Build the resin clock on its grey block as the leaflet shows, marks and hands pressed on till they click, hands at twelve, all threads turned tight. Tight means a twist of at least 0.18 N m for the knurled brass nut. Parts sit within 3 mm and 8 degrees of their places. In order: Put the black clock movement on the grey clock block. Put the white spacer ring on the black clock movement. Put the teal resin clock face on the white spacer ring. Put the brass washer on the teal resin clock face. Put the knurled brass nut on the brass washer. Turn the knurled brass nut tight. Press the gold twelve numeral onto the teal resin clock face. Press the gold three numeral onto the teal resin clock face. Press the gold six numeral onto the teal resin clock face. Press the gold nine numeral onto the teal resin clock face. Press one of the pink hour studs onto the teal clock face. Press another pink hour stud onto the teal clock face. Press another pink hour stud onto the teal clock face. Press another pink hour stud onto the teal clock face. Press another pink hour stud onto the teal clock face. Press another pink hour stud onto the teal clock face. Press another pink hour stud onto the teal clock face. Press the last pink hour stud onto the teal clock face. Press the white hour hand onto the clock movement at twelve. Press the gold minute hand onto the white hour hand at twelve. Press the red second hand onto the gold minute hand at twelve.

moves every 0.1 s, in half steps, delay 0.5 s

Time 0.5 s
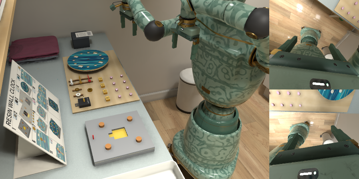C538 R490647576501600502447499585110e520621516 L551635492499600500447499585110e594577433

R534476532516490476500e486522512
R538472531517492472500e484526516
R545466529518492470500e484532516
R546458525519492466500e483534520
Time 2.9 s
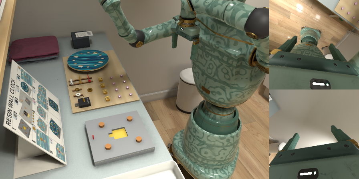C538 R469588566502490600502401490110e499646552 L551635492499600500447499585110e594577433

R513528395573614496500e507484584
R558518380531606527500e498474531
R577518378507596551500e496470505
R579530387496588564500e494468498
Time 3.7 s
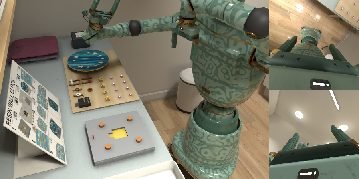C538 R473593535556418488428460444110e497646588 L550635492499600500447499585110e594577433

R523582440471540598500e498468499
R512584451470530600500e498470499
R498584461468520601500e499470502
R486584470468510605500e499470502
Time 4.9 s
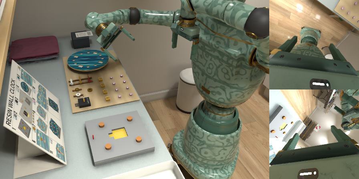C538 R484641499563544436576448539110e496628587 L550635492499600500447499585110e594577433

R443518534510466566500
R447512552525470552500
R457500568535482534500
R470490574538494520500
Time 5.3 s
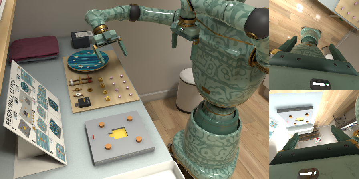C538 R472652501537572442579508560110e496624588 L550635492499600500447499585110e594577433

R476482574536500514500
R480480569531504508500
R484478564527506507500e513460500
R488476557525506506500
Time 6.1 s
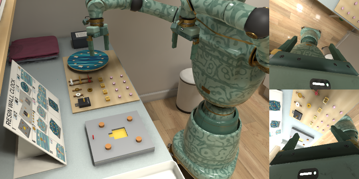C538 R454652524505598479550516585110e499611589 L551635492499600500447499585110e594577433

R499490516508502502500
R501494509
hold
hold
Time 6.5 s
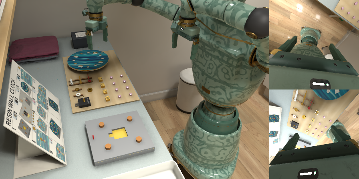C538 R451647537501600496553503585110e501604589 L551635492499600500447499585110e594577433

hold
hold
hold
R502498501
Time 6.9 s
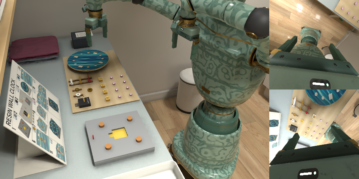C538 R451646540500600500554500584110e502602590 L551635492499600500447499585110e594577433

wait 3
B501499499
B503496497
B506492494
B509488491
B512485489
B515482486
B517479484
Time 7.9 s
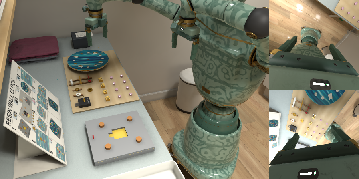C538 R451645540500600500554500584110e501602590 L550635492499600500447499585110e592577434

B519476482
B520473481
B521472480
B522471479
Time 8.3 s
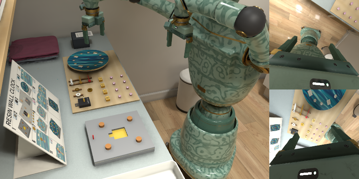C538 R445645547500600500556500583110e497602595 L543635497499600500449499586110e585577436

B522471478
B522471478
B522471479
B522471479
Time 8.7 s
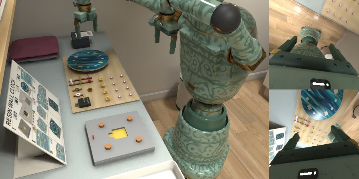C538 R432646563500600500561500579110e486602610 L527635507499600500454499589110e562577445

B520474480
B519476482
B517478484
B515481486
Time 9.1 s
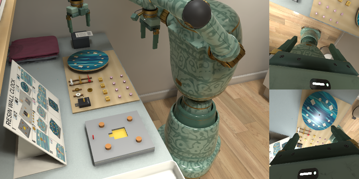C538 R420645582500600500567500575110e476602625 L511635519499600500461499592110e541577456

B513483488
R502498498 B510487490
B507491493
B504495496
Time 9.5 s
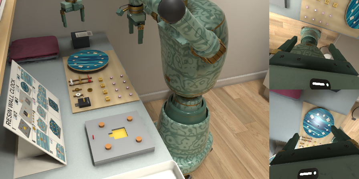C538 R409646599500600500571500571110e469602638 L496635531499600500466499594110e524577466

hold
hold
hold
R500508500e498506500 L500506500e500504500
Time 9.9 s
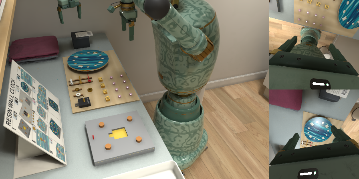C538 R404646609500600500573500568110e466602644 L489635539499600500469500595110e517577470

R498522500e494520502 L498520500e498514500
R498538500500500498500e492536506 L498536498500500498500e490532497
R498548500e489546509 L498548498e482546493
R498556500e489552513 L498556500e475554490
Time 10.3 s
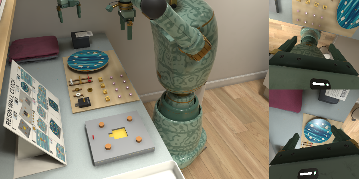C538 R403646610500600500573500568110e465602646 L488635540499600500470499595110e515577472

R500548500e491548511 L500548502e476550493
R502540500e491544511 L502540502e480546493
R502538502e493544512 L502540500e478546493
R502536500e493540510 L502536500e480544493
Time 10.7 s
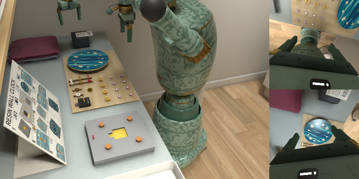C538 R403651610500600500573500568110e464607647 L487640540500600501470499595110e514581471

R502534500e493542510 L502536500e478546493
R504534502e493544512 L504536500e476548493
R504524502e495538510 L504528500e480542495
R506508500500500502500e498524508 L506512502500500502500e490526499
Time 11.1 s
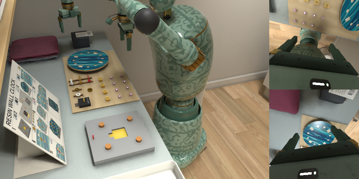C538 R403663610501600500573500568110e461620650 L487652540500600501470499595110e507595469

R506498500
hold
hold
hold
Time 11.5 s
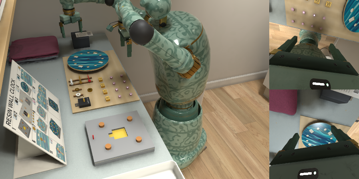C538 R403671610501600500573500568110e460629652 L487660539500600501470499595110e503605468

hold
E512496
L502498500 E538488
E568479
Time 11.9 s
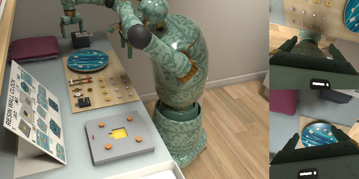C538 R403671610500600500573501568110e460630653 L488661540499600501469499595110e502606468

E587474
E587474
E565481
hold
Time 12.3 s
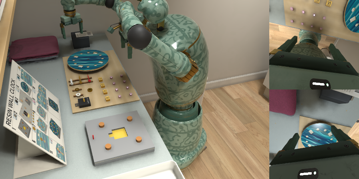C538 R403671610500600500573500568110e460630653 L488661540499600501469499595110e502606468

hold
hold
hold
hold
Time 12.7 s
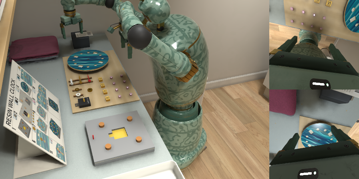C538 R403671610500600500573500568110e460630653 L488661540499600501469499595110e502606468

hold
L498502496500500500466
L480508479
L461516459
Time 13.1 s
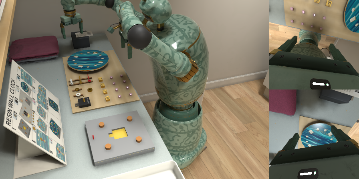C538 R403671610500600500573500568110e460630653 L488661540499600501469499595110e502606468

L443524442
L432528433498500499500
L426530428
L426530428e489552459
L427532426
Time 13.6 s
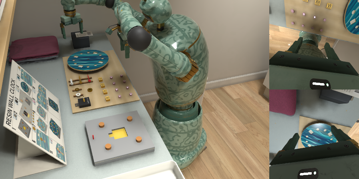C538 R403671610500600500573500568110e460630653 L483663535499600501469499595076e502608464

L427532426500502500500
L426530428
L424530427
L426528428
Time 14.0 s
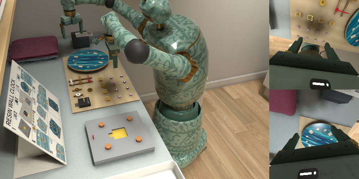C538 R403671610500600500573500568110e460630653 L467669520500600500469500595076e499619455

L428532429497500501500
L435546437
L443558447
L467560469
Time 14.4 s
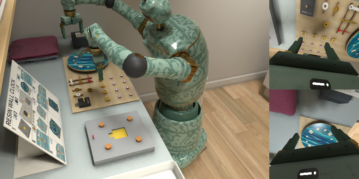C538 R403671610500600500573500568110e460630653 L452675506501600501470499595076e498627450

L490552490
L498530499
hold
hold
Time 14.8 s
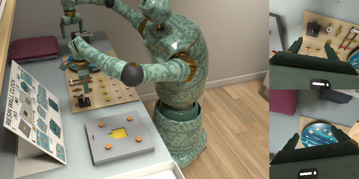C538 R403671610500600500573500568110e460630653 L437685491502600500470501595076e495636448

hold
hold
hold
hold
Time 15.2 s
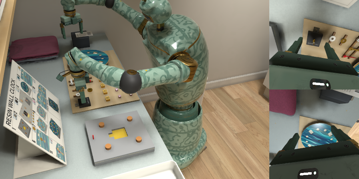C538 R403671610500600500573500568110e460630653 L434694488501600500470501595076e494643447

L502496501
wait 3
L503516502e500518496
L506534501
L507540500500498500500
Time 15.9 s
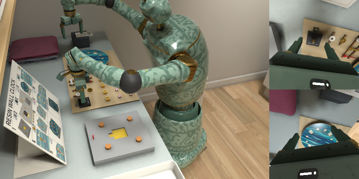C538 R403671610500600500573500568110e460630653 L434693488501600500470500595076e494643447

L504534500
L503518502
hold
L502500501
hold
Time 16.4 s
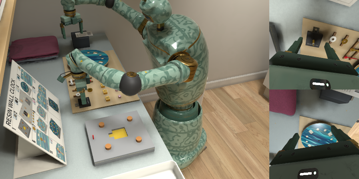C538 R403671610500600500573500568110e460630653 L434697489501600500470501595076e494646447

hold
hold
L501498498500500500460
L501498498500500500460
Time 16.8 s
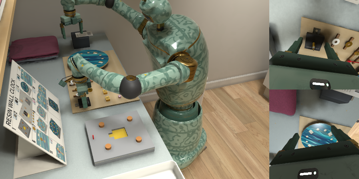C538 R403671610500600500573500568110e460630653 L435702489500600500469500595076e494649446

L502498501500500500460
L502498501500500500490
L502482501500500500490
L500454500500500500490
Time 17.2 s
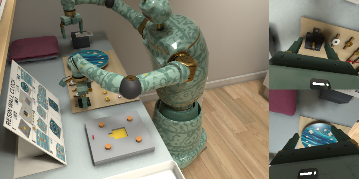C538 R403671610500600500573500568110e460630653 L435702489500600500469500595055e494649446

L505428496
L515412486
L533424463
L554454441
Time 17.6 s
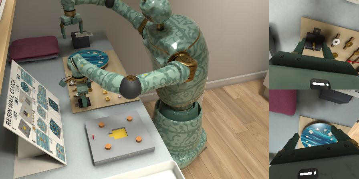C538 R403671610500600500573500568110e460630653 L435702489501600500469501595055e494649446

L568478426
L571492421501500498500
L573498422
L574500420501500498500
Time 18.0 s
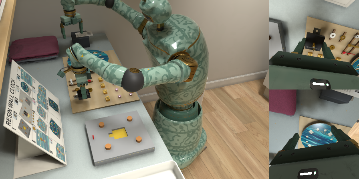C538 R403671610500600500573500568110e460630653 L438685485500600500469500595055e498638444

L574500420
L574500420
L573500422
L573500422
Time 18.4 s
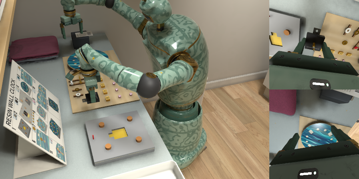C538 R403671610500600500573500568110e460630653 L453682468500600500469500595055e514638430

L572512423
L567530428
L549544447
L524552474
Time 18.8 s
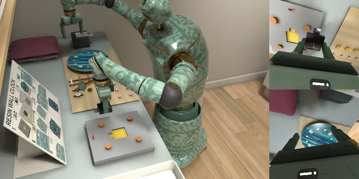C538 R403671610500600500573500568110e460630653 L468682450499600500469500595055e533641420

L508540493
L503518499500502500500
hold
hold
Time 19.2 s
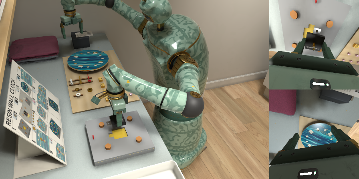C538 R403671610500600500573500568110e460630653 L481686436500600500469500595055e547646416

hold
L501500498500498500500
L502504497
L502508497500498500500
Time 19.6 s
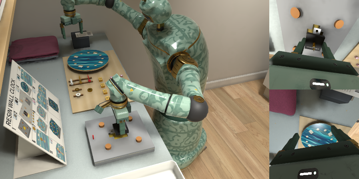C538 R403671610500600500573500568110e460630653 L482693435500600500470500595055e551650416

L499510497
L497508498
L497506498
L498506499
L498506499
L497506501
